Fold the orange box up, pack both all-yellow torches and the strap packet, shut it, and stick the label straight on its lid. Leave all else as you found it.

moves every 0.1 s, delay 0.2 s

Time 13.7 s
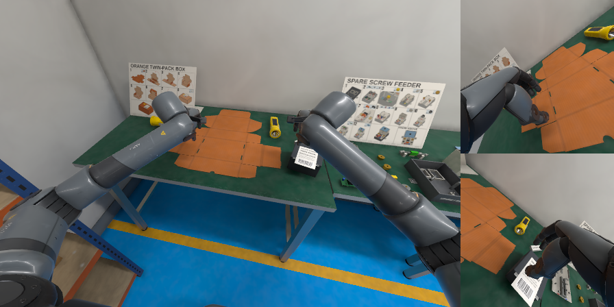C542 R564593383504598519516480597043t517514624i526574625m506574625r485574621e603585280 L464599396500598519494519402042t517484624i526426625m506426625r485426621e407583297 E509543

R482514531507500499500t501512497i499490498m500493499 L481508534507498500500t499500500i500502500m500502500e506499506
R482514531507500499500t500502500i500499500m500499500 L481508534506497500500t500497500i500502500m500501500e507498507
R482514530506501499500t500509499i500497500m500498500 L481508534506497499500t501487497i499506498m500503499
R482514531506501499500t499497501i500504501m500502500 L482508535507498499500t500499500i500499500m500501500
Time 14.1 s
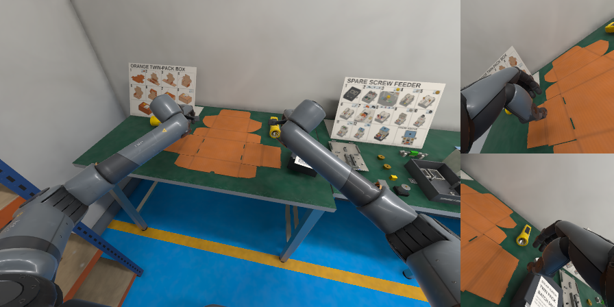C542 R556600397506596529517471594028t518524623i525567624m506569624r485571621e593586287 L455603411499596529497529404033t517479624i526430625m506429624r485428621e409583299 E509543

R482514531507501500500 L481509534507498499500
R482514530507500500500 L482508534507498500500m500499501
R485515528506500499500 L483510532506498500500
R488517526505501499500i500501500 L486511529505498500500
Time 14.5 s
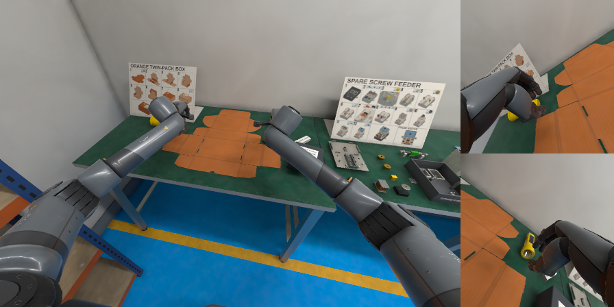C542 R547606412507592538517461591031t517523623i526570625m506571624r485571621e581585293 L445607429499592538501538408031t517476623i526429625m506430624r485428621e416583304 E509543

R493519520 L491515524504498499500
R497520515502500500500 L496518519
R502522511 L500521513
R504523509 L502522510501500500500
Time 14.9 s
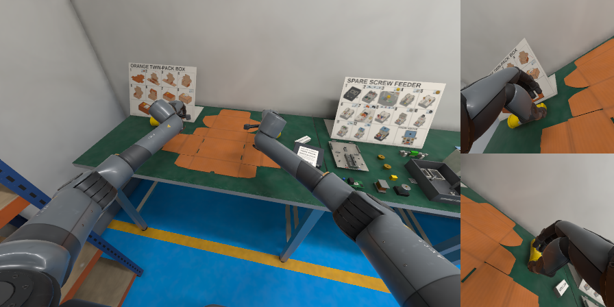C542 R543613421509590542517457589032t517522624i526571625m506571624r485571621e570583297 L440612439499590543504543410032t517477624i526429625m506429625r485428621e425582309 E509543

R503524508 L503524509
R502521508 L503523509
R502513505 L502514505
L500504501
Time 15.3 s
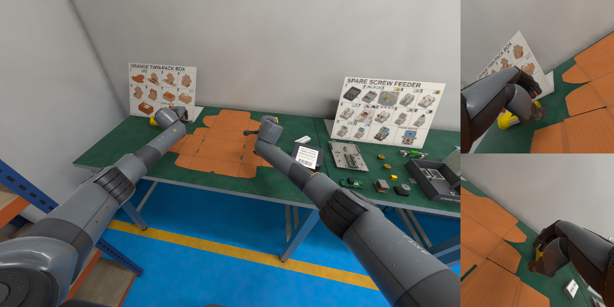C542 R544624425509590542517457588032t517522624i526571625m506571624r485571621e562583298 L441622444499590544504544410032t517477624i526429625m506429625r485428621e435582313 E509543

R500499499501500500500
hold
hold
R501501500t500503500i500497500m500498500r500497500 L501501500
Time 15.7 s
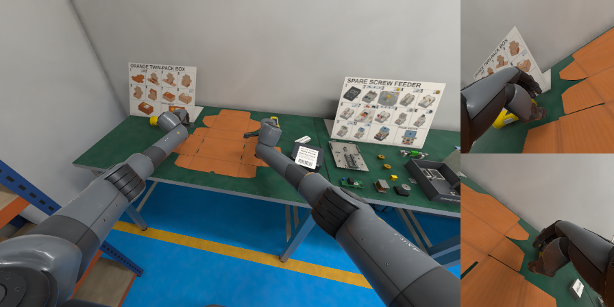C542 R544626426509590543517456588032t517522624i526571625m506571624r485571621e561583298 L441624444499590544504544410032t517477624i526429625m506429625r485428621e437582313 E509543

R501505500502500500500t500505500i500495500m500496500r500495500 L505505501
R502509500505500499500m500496500 L510509502
R502512500506500499500t501508499i500496499m500498500 L512511503
R502512501505501499500t500501500i500499500m500499500 L512511504
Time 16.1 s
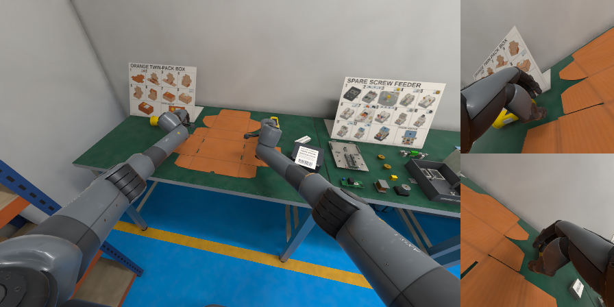C542 R545627426509589545517454587026t517525624i525568625m506568624r486568621e561584298 L443626445499590544504544410032t517477624i526429625m506429625r485428621e440581314 E509543

R501508501t501506499i500496500m500498500 L507508502
R499503500501500500500t501513496i499492498m500496499
R500501500t500498500i500501500m500499500 L499501500
hold
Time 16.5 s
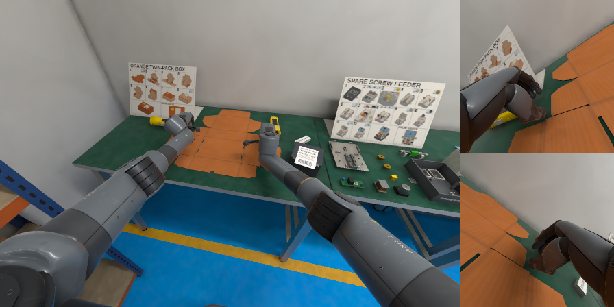C542 R545631427510586550517449584018t517531623i525564624m506566624r486566621e558584297 L446630446499590544504544410032t517477624i526429625m506429625r485428621e449578316 E509543

R501501501m500502501
L500500501
Re496496500 L499501500e500496500
R500500500
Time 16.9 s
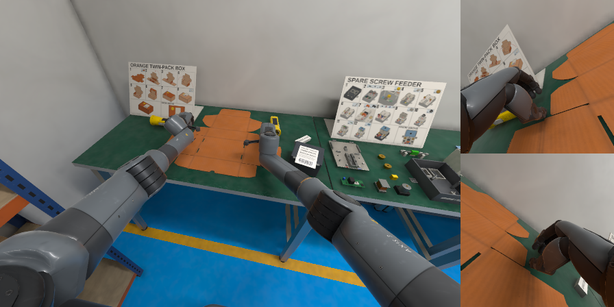C542 R545631427510586550517449584021t517528623i525566624m506566624r486566621e559584297 L446629446499590544504544410032t517477624i526429625m506429625r485428621e450578316 E509543

hold
hold
hold
hold
